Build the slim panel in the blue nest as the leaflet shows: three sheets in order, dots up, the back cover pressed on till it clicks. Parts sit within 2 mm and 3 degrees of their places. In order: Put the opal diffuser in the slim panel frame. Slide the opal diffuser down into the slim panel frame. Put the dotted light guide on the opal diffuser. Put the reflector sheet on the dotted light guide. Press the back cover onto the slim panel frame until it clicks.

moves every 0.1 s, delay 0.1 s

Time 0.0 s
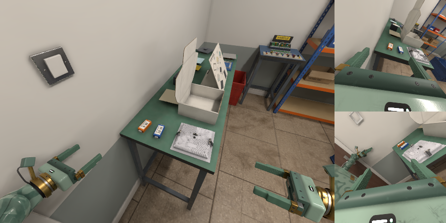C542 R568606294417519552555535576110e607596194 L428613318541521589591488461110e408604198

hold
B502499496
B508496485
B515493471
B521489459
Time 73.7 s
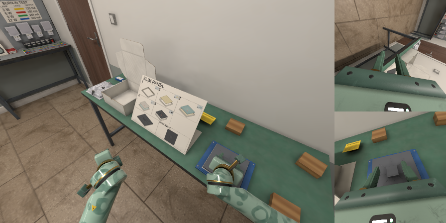C542 R570642327552552567579501438060e597609244 L438633320458566562463425554030e443618221

R485466482e490506492
R487471484
R490478488
R494486492
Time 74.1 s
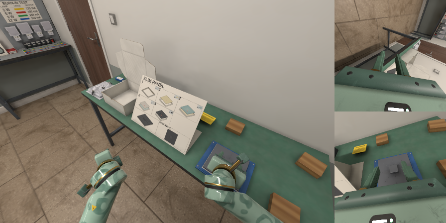C542 R564628320552552567578502438060e593612240 L438633321458566562463425554030e443618221

R497493496
R499497499
hold
R500499500
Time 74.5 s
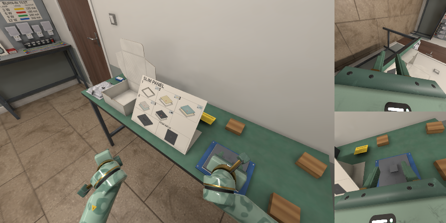C542 R563625319553552567578501438060e591613239 L438633320458566562463425555030e443618221

hold
hold
hold
hold
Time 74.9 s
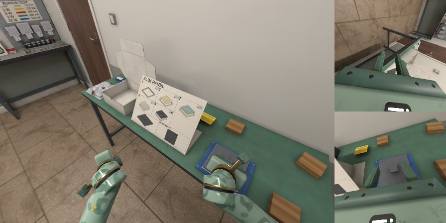C542 R563625319553552567578501438060e591613239 L438633320458566562463425555030e443618221

hold
hold
hold
hold
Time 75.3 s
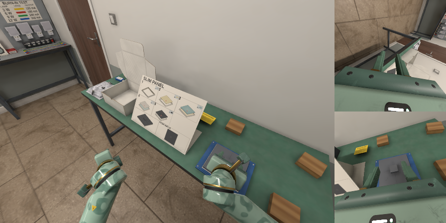C542 R563625319553552567578501438060e591613239 L438633320458566562463425555030e443618221

done
